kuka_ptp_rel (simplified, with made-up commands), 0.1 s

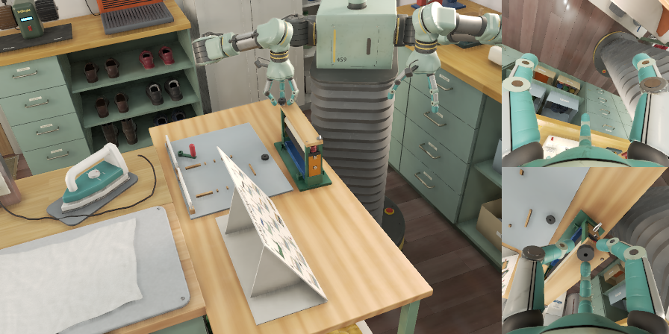R joints 93 52 -69 134 -121 133 88, 341 -226 1094, 0 0 -100, -61 79 0, 40, tips 0 -28 146, 24 14 146, -24 14 146. L joints 109 47 -82 117 -114 130 -62, 400 211 1154, 0 0 -100, 0 -100 0, 142, tips 0 82 147, 71 -41 147, -71 -41 147. Torso joints 400. Base. Camera 1751 65 1875, -77 -23 -59, -23 97 -9

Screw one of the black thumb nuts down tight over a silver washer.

R: PTP_REL {A1 1.22, A2 0.25, A3 -1.59, A4 -0.05, A5 1.19, A6 -1.66, A7 -11.13}
R: GRIP(39.3)
